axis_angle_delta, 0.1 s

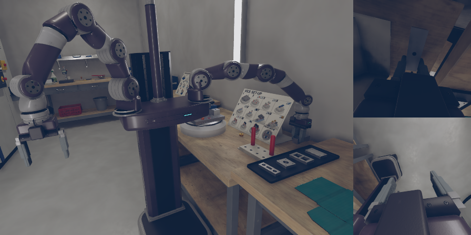R 270 -477 256, 0 0 -100, 0 -100 0, 94. L 264 692 50, 0 -1 -100, 100 2 -1, 32. Base. Camera 945 -301 537, -89 35 -30, 39 92 -6

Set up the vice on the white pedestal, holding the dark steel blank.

right position: 0.0 -0.1 -0.1; rotation: 0.87 -0.49 0.01 0.2
left position: 0.0 -1.5 4.7; rotation: 0.32 0.02 0.95 2.1; gripper: 0.0
base: 0.0 0.0 0.0
